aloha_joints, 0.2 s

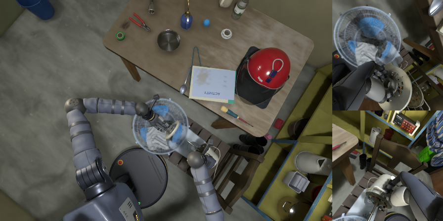R joints 89 3 -99 83 -113 97 -33, 548 38 890, 7 23 -97, 46 -87 -17, 0, tips 16 43 124, 22 52 125, 5 50 123, -12 48 121, -28 51 109. L joints -6 75 -16 116 96 -44 131, 442 265 849, 45 -87 -20, 7 -19 98, 29, tips 15 -25 124, 20 -68 125, 4 -70 125, -12 -63 122, -28 -65 109. Torso joints 656. Camera 413 237 1897, 5 12 -99, 89 -45 -1
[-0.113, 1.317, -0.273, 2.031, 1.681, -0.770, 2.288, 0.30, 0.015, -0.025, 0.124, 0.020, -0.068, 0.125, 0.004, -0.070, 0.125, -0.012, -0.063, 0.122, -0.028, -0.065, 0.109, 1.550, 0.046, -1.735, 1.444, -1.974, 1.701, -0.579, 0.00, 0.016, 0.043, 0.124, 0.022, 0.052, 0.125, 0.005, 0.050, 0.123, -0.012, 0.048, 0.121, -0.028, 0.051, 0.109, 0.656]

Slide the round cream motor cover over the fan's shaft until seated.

[0.062, 1.158, -0.402, 2.044, 1.471, -0.856, 2.463, 0.14, 0.016, -0.049, 0.117, 0.020, -0.052, 0.121, 0.004, -0.059, 0.122, -0.012, -0.063, 0.122, -0.028, -0.064, 0.109, 1.554, 0.050, -1.731, 1.448, -1.973, 1.704, -0.576, 0.00, 0.021, 0.082, 0.100, 0.018, 0.028, 0.112, 0.005, 0.045, 0.120, -0.012, 0.045, 0.120, -0.026, 0.050, 0.109, 0.656]
